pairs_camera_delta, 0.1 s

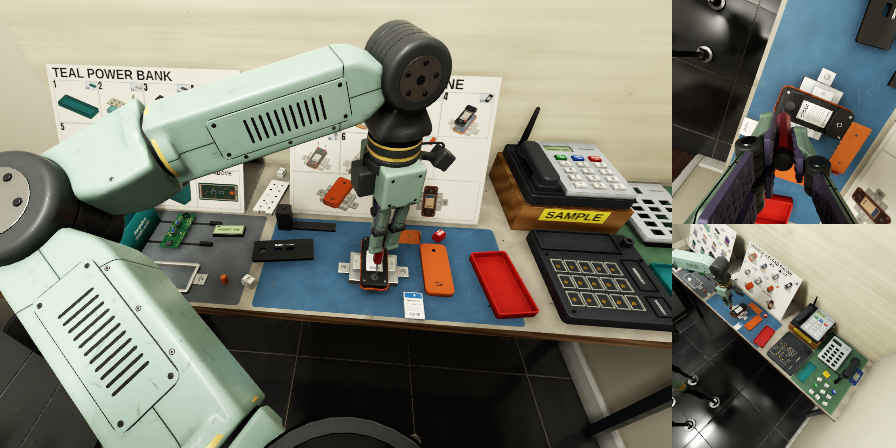R 68 18 497, 0 70 71, -29 -68 67, 12. Base. Head 4 45. Camera 1320, 0 -70 -71

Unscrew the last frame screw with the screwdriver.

position x=-5 y=-1 z=+1 rotation rx=+0.0 ry=+18.7 rz=+18.8 grip=-12 | base forward=+0 left=+0 turn_left=+0.0 | head pan=-0.1 tilt=+0.0
